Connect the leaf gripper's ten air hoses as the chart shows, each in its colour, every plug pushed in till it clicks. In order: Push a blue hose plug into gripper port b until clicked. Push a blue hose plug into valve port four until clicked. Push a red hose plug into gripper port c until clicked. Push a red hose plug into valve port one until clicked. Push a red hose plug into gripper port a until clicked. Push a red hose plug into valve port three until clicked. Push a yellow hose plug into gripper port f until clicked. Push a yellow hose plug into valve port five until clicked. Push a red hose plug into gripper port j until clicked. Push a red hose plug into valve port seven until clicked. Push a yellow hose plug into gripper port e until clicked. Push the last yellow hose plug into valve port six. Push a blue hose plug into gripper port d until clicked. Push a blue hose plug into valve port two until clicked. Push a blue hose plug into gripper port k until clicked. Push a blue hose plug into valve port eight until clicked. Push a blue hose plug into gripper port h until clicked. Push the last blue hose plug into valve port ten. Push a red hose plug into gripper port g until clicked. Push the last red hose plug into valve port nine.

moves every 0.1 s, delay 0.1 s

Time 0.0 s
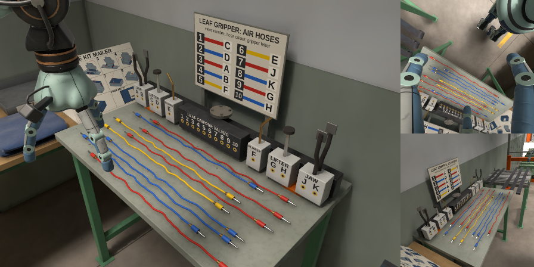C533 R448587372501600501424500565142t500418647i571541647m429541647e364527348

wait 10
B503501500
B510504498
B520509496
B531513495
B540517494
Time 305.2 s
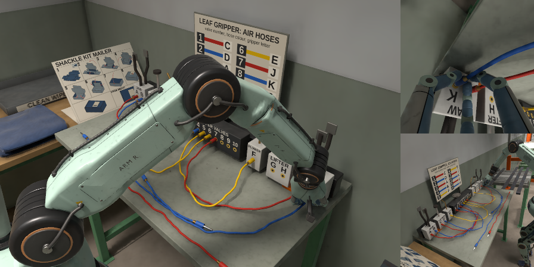C533 R582678432524586544421491560014t500480647i510506647m489507647e504567385

Rt500508497i491495495m510494495
Rt500520490i479487483m524486484
Rt500527484i471482472m531482474
Rt500526484m529482475
hold
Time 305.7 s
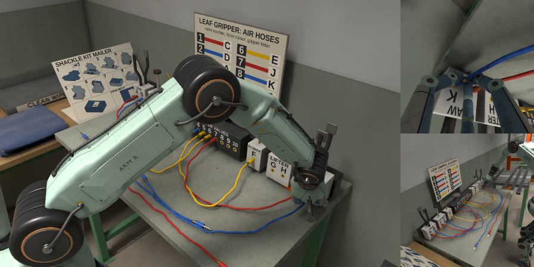C533 R582678432524586544421491560005t500483646i505504645m494506645e504567385

Rt500528483i472482472m527480474
Rt500529482i470481470m528480472
R503499502501501500500
R505500504501501501500
R507499506501501501500
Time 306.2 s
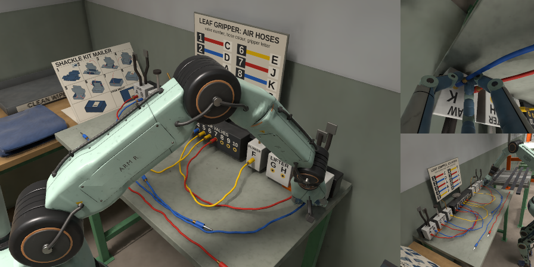C533 R582678432524586545422490561004t500483645i505503645m496506643e504567385

R508499507i469481469
R510500509501502500500m528479472
R511500511501502500500
R513499512501501500500i467481468
R511500511500501500500
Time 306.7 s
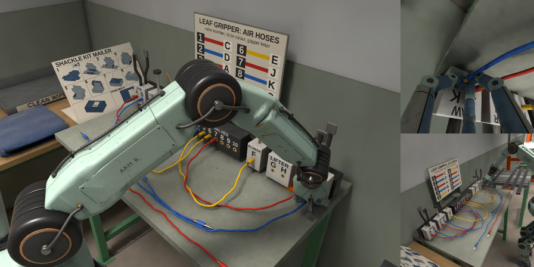C533 R585678434524586545424488564005t500484645i507503645m499507643e505569386

R508499507
Rm524479474
hold
R507499506501499499500
hold
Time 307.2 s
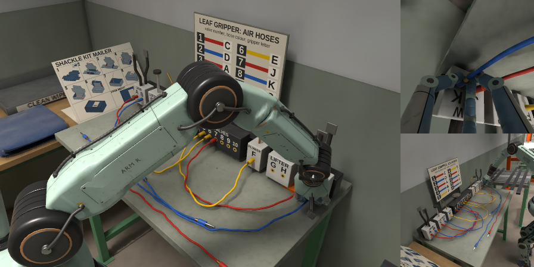C533 R585678435523587544425487565006t500484645i509502646m501507642e506571387

hold
R502499502
R498499498
R498499498
Rm523480475
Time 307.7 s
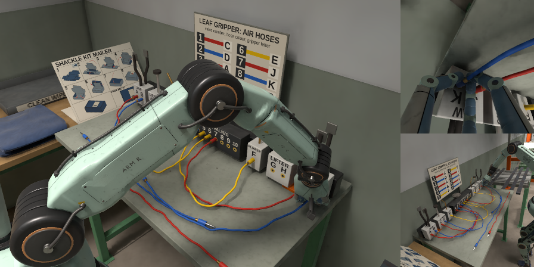C533 R585678435524586545425487565005t500484645i508501645m501507642e506570386

Rt500520488i475489479m514484484
Rt500501498i499504497m492498500
Rt500491502i514513504m477506507
R500493499t500490503i517515505m476507508
R498495497t500490503i516514504m478505507
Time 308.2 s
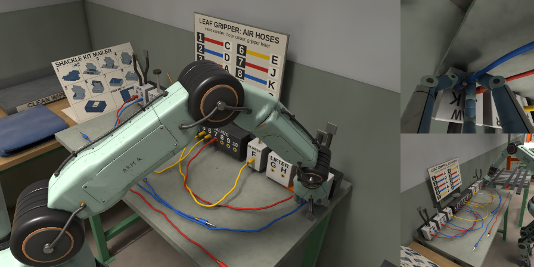C533 R585678435524586545424487564011t500482645i512502644m495509643e506570386

R496500496t500495501i508510501m489502502
R497500497t500499500i501503500m493501501
R497499497t500502500i498500500
Rt500502500
R498500499i498499500m501500500
